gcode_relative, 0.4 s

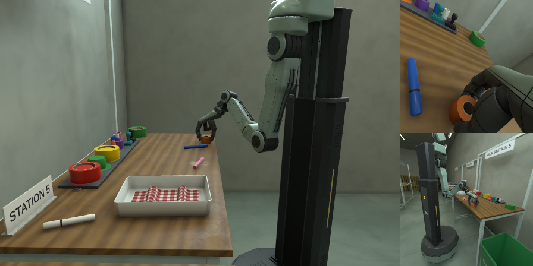R 130 -489 871, 0 0 -100, 48 -88 0, 45, tips 19 24 148, 31 88 149, 9 89 149, -13 48 73. Base. Camera 962 826 1246, -50 -84 -22, -86 51 1

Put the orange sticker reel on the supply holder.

G91 G1 X11.3 Y-0.5 Z27.1 A0.0 B0.0 C0.0 S30.3
M100 (middle) -0.5 0.1 0.9
M100 (ring) 0.0 1.9 -4.0
